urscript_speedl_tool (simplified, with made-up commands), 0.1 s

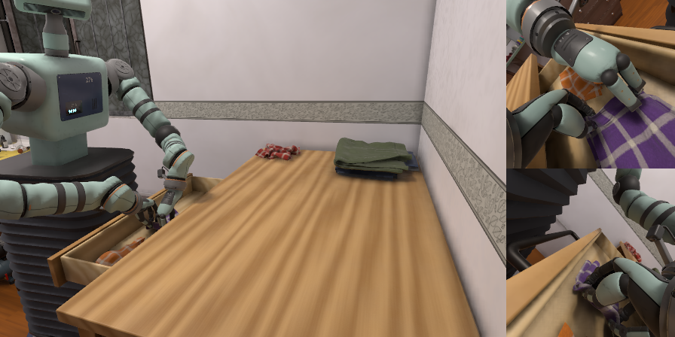R -327 450 866, 7 98 19, 35 -20 92, 0, tips 11 37 103, 19 48 104, 3 50 105. L -258 451 840, 7 98 19, 35 -20 92, 0, tips 8 -39 102, 17 -47 104, 3 -52 106. Base. Camera 1160, -1 31 95, 100 4 0

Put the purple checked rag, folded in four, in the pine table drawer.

right: speedl(in_tool([-0.001, -0.003, -0.013, 0.08, 0.00, 0.01]), a=5)
right: rq_move(224)
right: set_thumb([-0.007, -0.141, 0.031])
right: set_index([0.005, 0.101, 0.021])
right: set_middle([-0.007, 0.090, 0.021])
left: speedl(in_tool([-0.001, -0.006, -0.012, 0.00, 0.00, 0.00]), a=5)
left: rq_move(206)
left: set_thumb([0.008, 0.085, 0.000])
left: set_index([0.007, -0.071, 0.000])
left: set_middle([0.001, -0.061, 0.001])
set_base([0.000, 0.000, 0.00])
